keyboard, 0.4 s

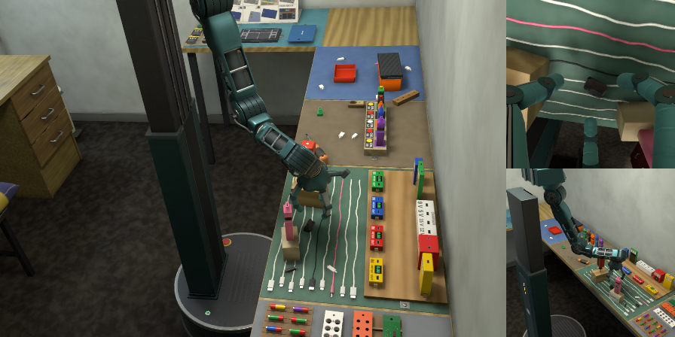R 77 1070 1176, 1 100 1, -51 1 -86, 73, tips 0 -45 152, 39 22 152, -38 22 152. Base. Camera 1148, -6 61 79, 99 10 0

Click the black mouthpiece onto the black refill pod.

> a13 f14 w1 q1
